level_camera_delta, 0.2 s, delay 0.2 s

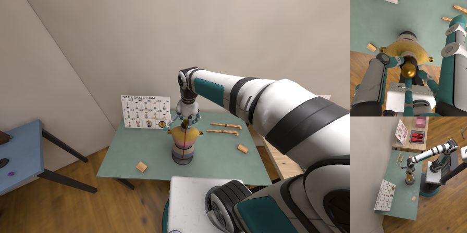R 59 476 381, 2 100 2, 72 0 -70, 46, tips 0 -31 147, 111 -36 131, 18 25 147, -18 25 146, -113 -37 129. Base. Camera 897, 0 75 66, 100 0 0

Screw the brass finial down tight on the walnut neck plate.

R500500500499450499494t500504498i502499498m498497499r501498499l501500500 B500500500
